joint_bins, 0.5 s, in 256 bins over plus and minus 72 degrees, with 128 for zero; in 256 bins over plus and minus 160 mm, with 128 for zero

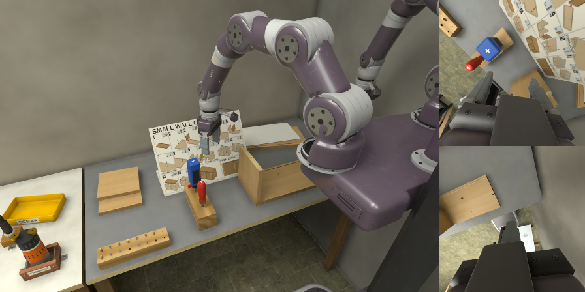R joints 15 16 47 95 0 23 -3, 384 -274 1124, -1 0 -100, -20 -98 0, 0. L joints 16 42 36 68 -1 33 27, 493 310 1071, 0 1 -100, 67 -74 0, 80. Torso joints 966. Base. Camera -307 600 1659, 76 -31 -57, -39 -92 -2

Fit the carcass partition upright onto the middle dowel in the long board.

127 128 128 128 127 128 130 0 129 129 127 127 129 129 127 216 128 138 157 128
